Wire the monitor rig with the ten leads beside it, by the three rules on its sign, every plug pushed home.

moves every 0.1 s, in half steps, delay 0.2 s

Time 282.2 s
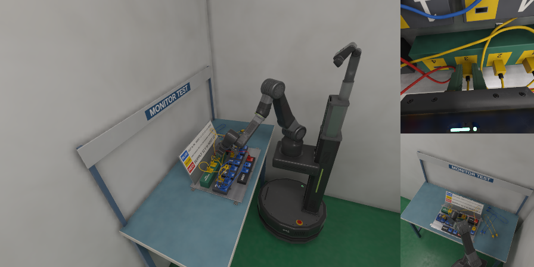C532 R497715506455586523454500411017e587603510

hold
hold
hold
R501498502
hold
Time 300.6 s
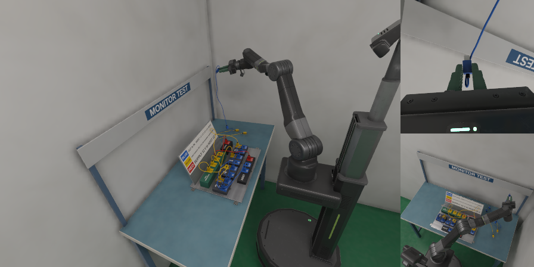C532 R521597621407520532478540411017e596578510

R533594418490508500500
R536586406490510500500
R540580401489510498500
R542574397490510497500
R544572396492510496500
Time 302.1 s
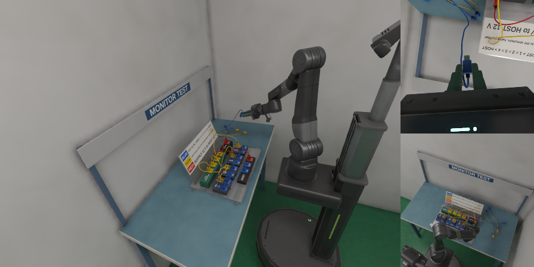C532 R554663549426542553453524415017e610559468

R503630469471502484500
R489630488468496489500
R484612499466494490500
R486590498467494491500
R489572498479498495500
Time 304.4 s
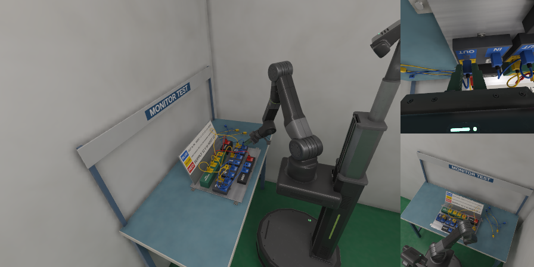C532 R553717540436570531456500410017e597581515

hold
R499504498
R499504498
R499508498
R499516498
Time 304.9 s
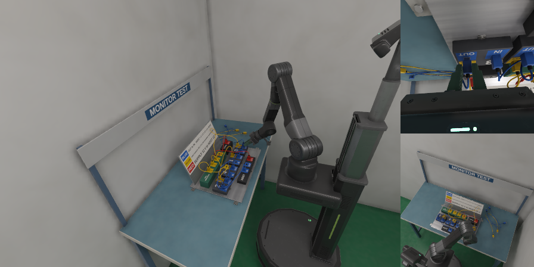C532 R553718540436570531456500410017e597582516

R499522498
R499526498
R499524498
R499518498
hold
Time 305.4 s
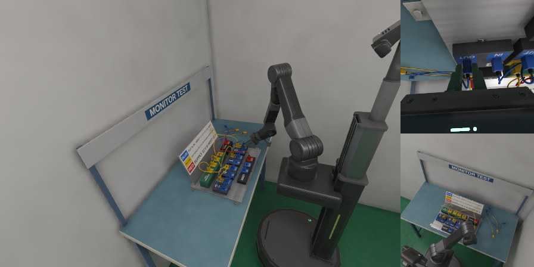C532 R553719540435569532456500410017e598585519

hold
R499512498
R499506498
R499502498
R499498498498500497515
hold
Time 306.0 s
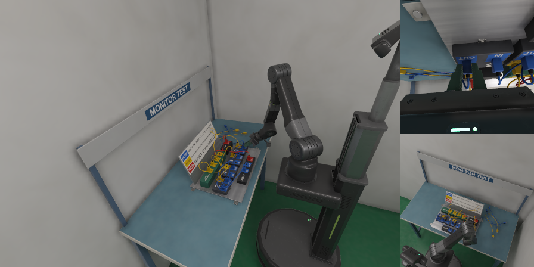C532 R553719540435569532456500410017e598585519

hold
hold
hold
hold
hold
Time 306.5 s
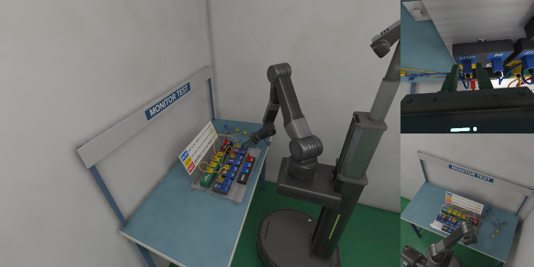C532 R553719540436570531456500410032e597584518

hold
R508490494500500500503
R515480490
R520468483497496500500
R522460479492488496500
R518466480485482493500
R513476484481478491500
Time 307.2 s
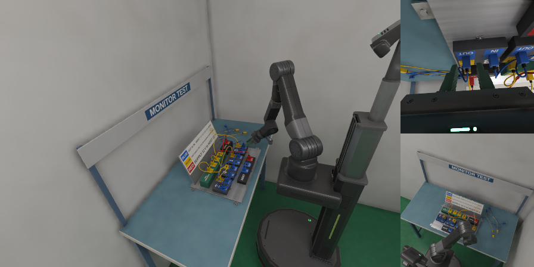C532 R557714537435571528458498409035e599580513

R508482484480474485500
R507480483478472479500
R509478481479470473500
R512478479481468467500
R512476479487466458500
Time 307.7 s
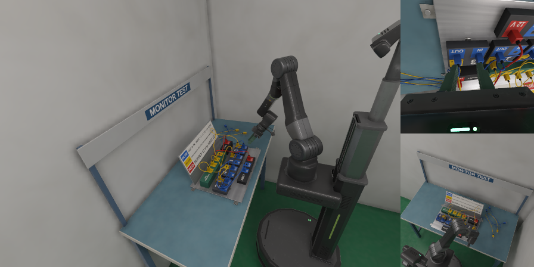C532 R560708533442581501478485404035e597572501

R511474480494464450500
R508472480505464448500
R506470484518466448500
R501470487531468454500
R493470490541468461500
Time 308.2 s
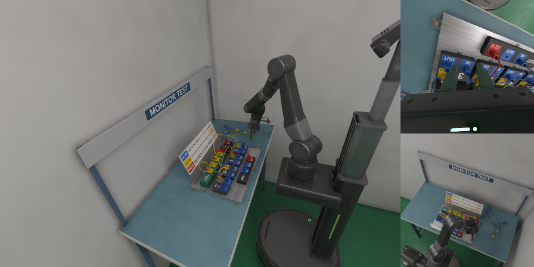C532 R563701529483597484502484401035e589568489

R485470489546468472500
R478470489548468485500
R471472491545470498500
R468476489541472506500
R465480488534474510500
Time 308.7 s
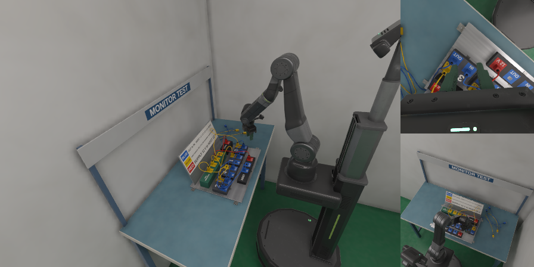C532 R559693526508597522530519407035e586563471

R464482487525476512500
R464484487521478512500
R464488484516480513500
R463490482513482515500
R462490480512482514500
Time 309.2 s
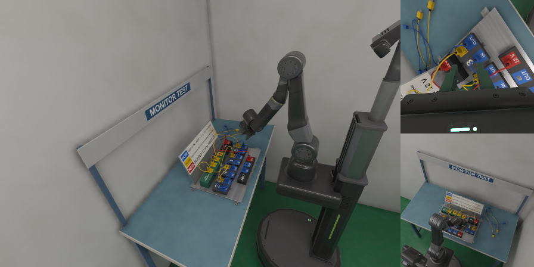C532 R549689522492588547546545424035e590560463

R455490478508484511500
R447490474507486510500
R444492473505492507500
R451496476
R465498481
